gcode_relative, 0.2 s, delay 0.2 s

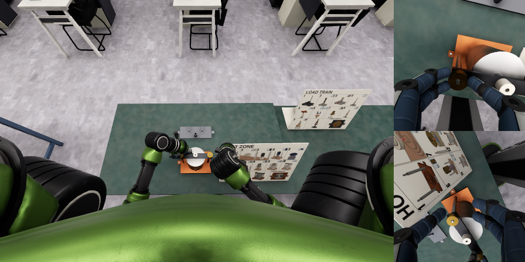R 254 -119 257, 0 0 -100, -91 41 0, 39, tips 0 -29 145, 12 28 146, -12 27 147. L 301 83 191, 0 0 -100, 11 -99 0, 25, tips 0 21 144, 12 -21 147, -12 -20 146. Base. Head 0 66. Camera 88 -1 968, 41 0 -91, 0 -100 0

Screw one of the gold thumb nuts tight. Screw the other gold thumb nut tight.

T1 G91 G1 X0.0 Y0.0 Z0.0 A0.0 B0.0 C0.0 S39.3
T2 G91 G1 X-0.1 Y-0.4 Z14.0 A0.0 B0.1 C-0.7 S38.5
T2 M100 (thumb) 0.0 0.5 1.0
T2 M100 (middle) 0.0 -3.3 0.1
M100 (base) 0.3 0.2 0.0
